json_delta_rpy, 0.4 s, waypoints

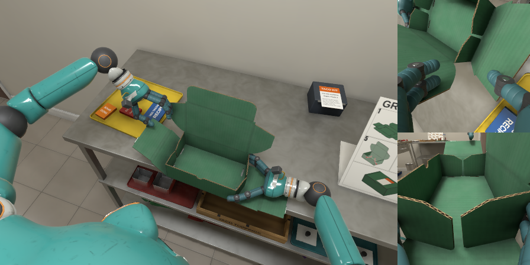R 452 -136 900, 3 99 -16, 100 -3 3, 126, tips 0 -87 138, 12 78 145, -12 75 146. L 502 151 1002, -2 -63 -77, -28 74 -60, 61, tips 0 40 145, 12 -39 147, -12 -39 147. Base. Camera 25 -158 1633, 58 21 -79, 34 -94 0

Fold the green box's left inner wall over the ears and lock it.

{"right": {"position": {"x": -0.5, "y": -0.5, "z": 0.8}, "rotation": {"roll": 0.5, "pitch": -0.3, "yaw": 0.8}, "grip": 0.98, "thumb": {"thumb_x": 0.0, "thumb_y": 11.9, "thumb_z": 6.0}, "index": {"index_x": 0.0, "index_y": -5.8, "index_z": 2.6}, "middle": {"middle_x": 0.0, "middle_y": -12.9, "middle_z": 4.4}}, "left": {"position": {"x": 50.1, "y": -2.9, "z": -10.0}, "rotation": {"roll": 0.0, "pitch": -0.2, "yaw": 0.1}, "grip": 0.50, "thumb": {"thumb_x": 0.0, "thumb_y": 0.2, "thumb_z": 0.0}, "index": {"index_x": 0.0, "index_y": 0.2, "index_z": 0.8}, "middle": {"middle_x": 0.0, "middle_y": -0.1, "middle_z": 0.0}}, "base": {"forward": 0.1, "left": 0.1, "turn_left": 0.0}}
